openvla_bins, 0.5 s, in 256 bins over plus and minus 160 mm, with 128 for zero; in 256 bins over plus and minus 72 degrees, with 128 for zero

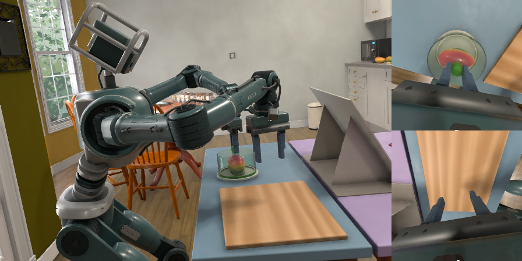R 209 72 1004, 11 98 19, -96 15 -22, 60. L 145 68 1311, 11 98 19, 9 18 -98, 25. Base. Camera 1199, -11 -97 -19

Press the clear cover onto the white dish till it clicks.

128 128 128 128 128 128 139 129 130 128 129 128 128 92 128 128 128
